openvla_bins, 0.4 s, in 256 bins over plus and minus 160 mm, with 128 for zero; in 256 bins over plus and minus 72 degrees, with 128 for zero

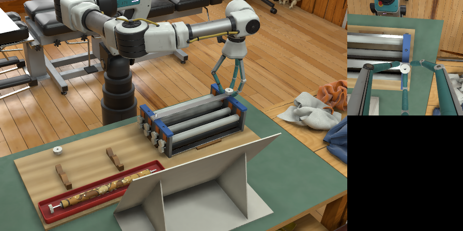R 198 -89 1573, -4 81 58, 100 -1 9, 35, tips 0 -24 199, 21 12 199, -20 12 199. Base. Camera 958, 4 -81 -58

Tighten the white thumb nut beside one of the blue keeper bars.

128 128 128 125 183 167 32 128 132 128 125 127 128 130 127 128 128 128 128
